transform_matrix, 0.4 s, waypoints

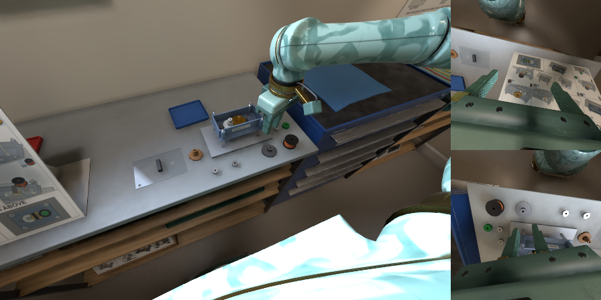R 427 -262 926, 1 0 -100, -35 94 0, 26. L 402 337 1106, 0 -1 -100, 1 100 -1, 110. Base. Head -21 55. Camera 168 -26 1278, 53 -20 -82, -36 -93 0
right matrix: -0.936 -0.353 0.009 0.427 -0.353 0.936 -0.001 -0.262 -0.008 -0.004 -1.000 0.926; gripper: 0.026
left matrix: -1.000 0.009 0.000 0.402 0.009 1.000 -0.009 0.337 0.000 -0.009 -1.000 1.106; gripper: 0.110
base: 0.000 0.000 0.000
head: -0.367 0.963

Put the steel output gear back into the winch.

right matrix: -1.000 -0.021 -0.001 0.410 -0.021 1.000 0.001 -0.272 0.001 0.001 -1.000 0.865
left matrix: -1.000 0.009 0.000 0.402 0.009 1.000 -0.008 0.337 -0.001 -0.008 -1.000 1.106
